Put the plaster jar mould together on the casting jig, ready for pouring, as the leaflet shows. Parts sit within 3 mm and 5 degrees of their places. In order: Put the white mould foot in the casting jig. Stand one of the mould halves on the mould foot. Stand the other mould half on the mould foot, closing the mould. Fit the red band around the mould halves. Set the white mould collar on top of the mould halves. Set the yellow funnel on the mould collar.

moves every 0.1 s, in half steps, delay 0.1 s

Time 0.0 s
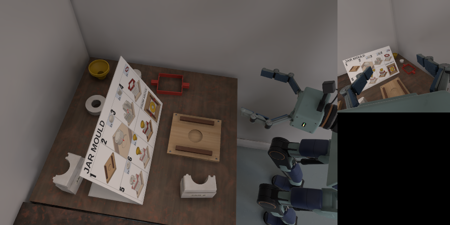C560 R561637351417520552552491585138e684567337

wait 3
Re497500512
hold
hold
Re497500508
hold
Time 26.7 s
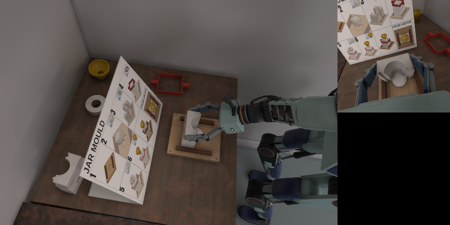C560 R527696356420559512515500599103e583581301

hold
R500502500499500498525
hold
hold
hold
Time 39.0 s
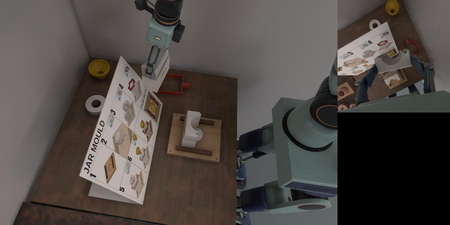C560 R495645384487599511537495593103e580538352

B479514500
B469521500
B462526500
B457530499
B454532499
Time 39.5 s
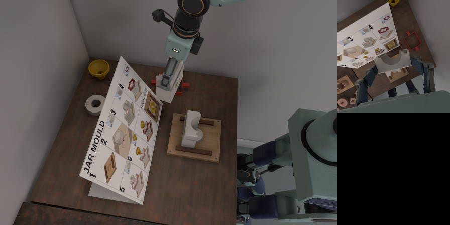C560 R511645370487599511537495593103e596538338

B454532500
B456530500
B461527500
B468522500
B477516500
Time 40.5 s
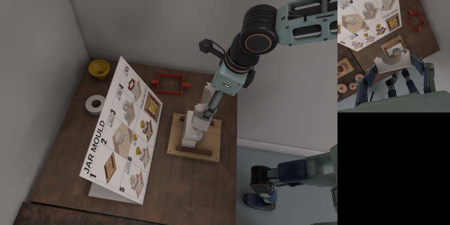C560 R534645349487599511537495593103e619538316

hold
hold
R508514503500498500500e502502514
R515534506500494500500e506504527
R524554511500490500500e505508538
R528566510500486500500e504512548
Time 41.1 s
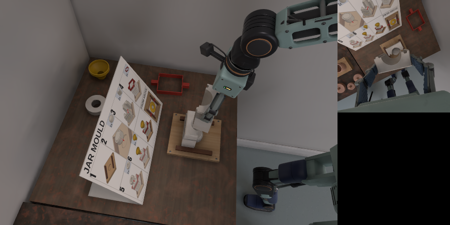C560 R535649349487599511535494593103e619539319

R532580512500480500500e504520560
R534590514500478500500e499528569
R526594511500480500500e492536574
R515592506500484500500e484542573
R506580503e478544561
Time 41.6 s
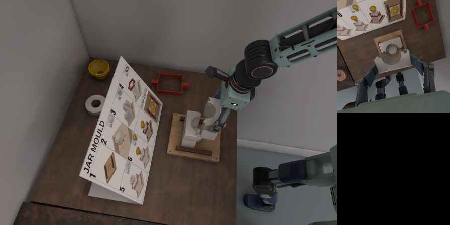C560 R544675353485599509517494598103e618548340

R502566500e473538542
R500548498e474524520
R500532498e479514507
R502514500e490506501
Re498502500
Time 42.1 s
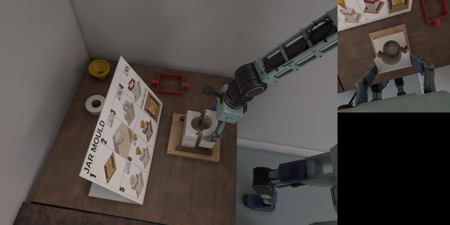C560 R544690353485599508515494599103e612554346

hold
hold
R500498500
R500502500
R498506500498500502500
R498508500
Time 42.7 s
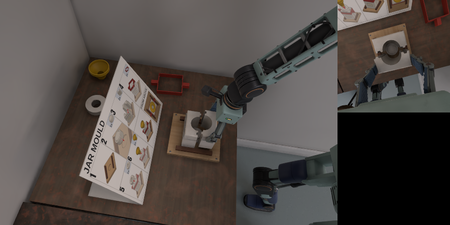C560 R544691353485599508515494599103e612555347

R500508502
R500506500
R500506498
R499504496
R499504496
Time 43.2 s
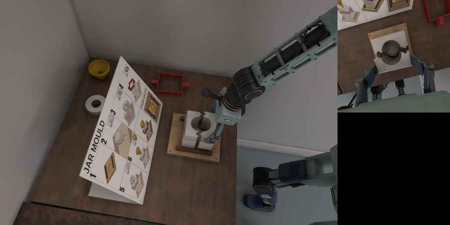C560 R544694353485599508515495599103e610556347

R502506500498500500500
R501506504494500501500
R499504506492500501500
R497502506494500501500
R497504504496500501500
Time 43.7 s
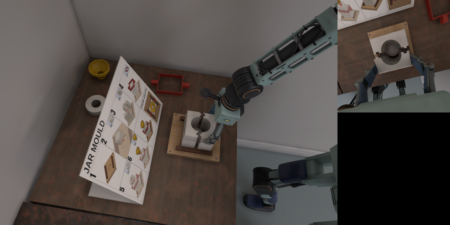C560 R543696353484599504515498599103e611559351

R494500503496500503500e509514521
R494498503e509512519
R494498503e503508508
R494498501e498504502
R494498499e496504501
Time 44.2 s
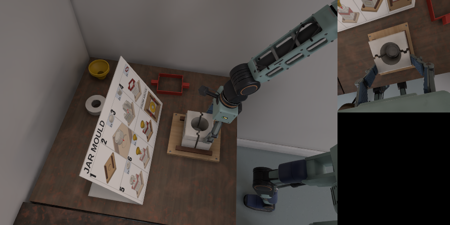C560 R542697354483599501515501599103e612562355

R494498501e496504501
R496498501e496504501
R496498501e498504502
hold
hold
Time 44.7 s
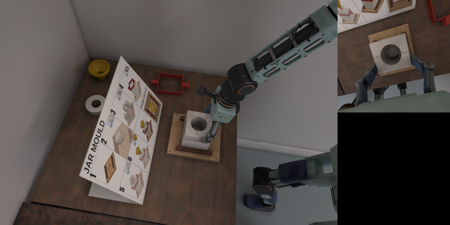C560 R541697355484599502515501599103e611563356

hold
R498500500500500502525
hold
hold
hold
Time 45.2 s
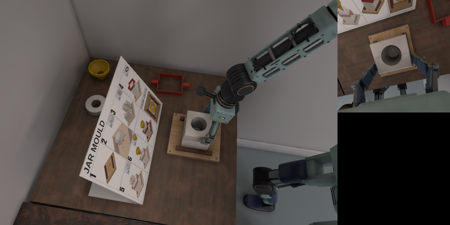C560 R540697355484599502515501599127e611562355

hold
hold
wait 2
R502480502
R503458506
R500442518503500504500e545480504
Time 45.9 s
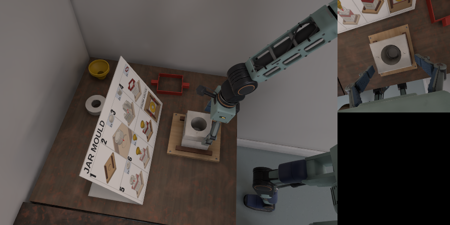C560 R540694355483599502515501599128e614560355

R497438537507500509500e553480505
R492446562512500517500e543474492
R485456581519502522500e527470478
R483472587525502523500e506474469
R485484583527502521500
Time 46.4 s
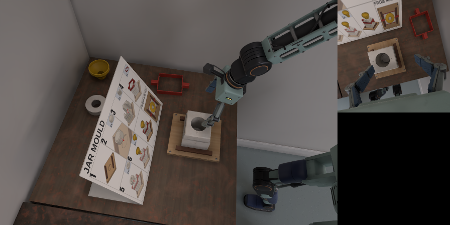C560 R539680368472595511516493598128e624555353

R488492560520500515500
R491496540514500512500
R496498531510500511500
R496498529509500509500
R498502527509500505500e484500488
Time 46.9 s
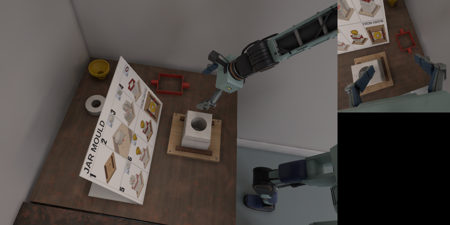C560 R536678384458587527518479596128e617550343

R496500529509498507500e526516541
R493498549510498513500e557534579
R484496563513496518500
R481496565513494522500
R475496568507492525500e577576593
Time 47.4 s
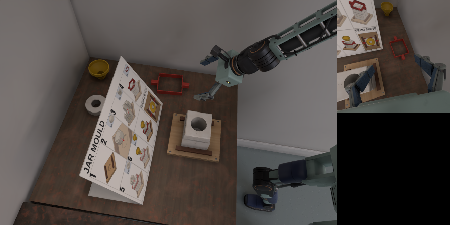C560 R533679396448579534519472594128e630560361

R471498572499490526500e572582583
R472500562495490523500e555572563
R478500545492490517500e536554542
R487500524
R495502509499498504500
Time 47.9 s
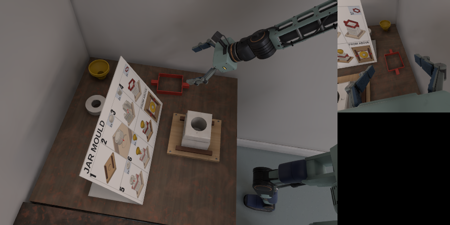C560 R527679411433569528516477596128e640574374

hold
hold
hold
R502508500e502508500
R502524500e502524500
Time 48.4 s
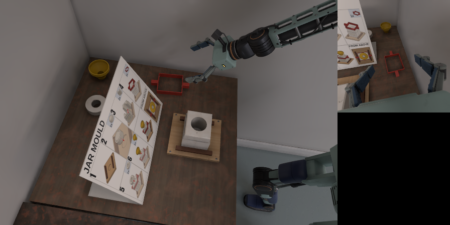C560 R527679412432568527516478596128e641576375

R500540500e500540500
R498548500e501548504
R500550500e501550506
R500546500e503546504
R500542500e502542502
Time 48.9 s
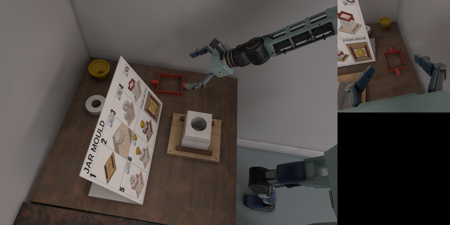C560 R527690412432568527516478596128e642586376

R500536500e500538498
R500540500e500540498
R500538500e499538496
R500528500e499526492
hold
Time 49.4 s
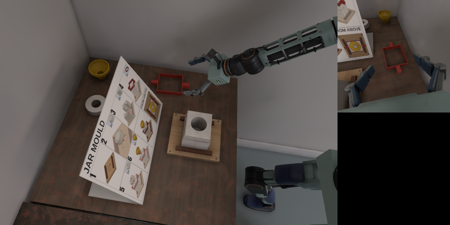C560 R527702412432568527516478596128e642599376

hold
hold
hold
R500502500
R498502502498500502500
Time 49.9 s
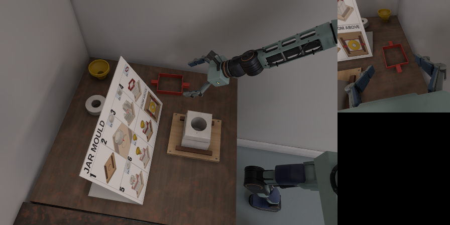C560 R527702412432568527516478596128e641599375

R490504515491496509500
R480510529484490516500
R472520532476488517500
R467524527474488514500e462540515
R468528516481492507500e450528507
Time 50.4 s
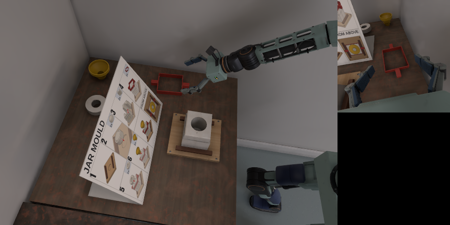C560 R522705417423563512510494599128e639609380

R475528507492498499500e458518502
R486520502e474512501
hold
hold
hold
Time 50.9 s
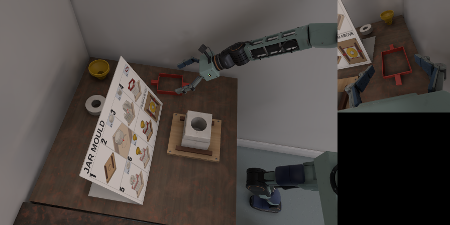C560 R517710419423563506508500600128e633611380

hold
hold
R498500502
hold
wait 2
R490514499
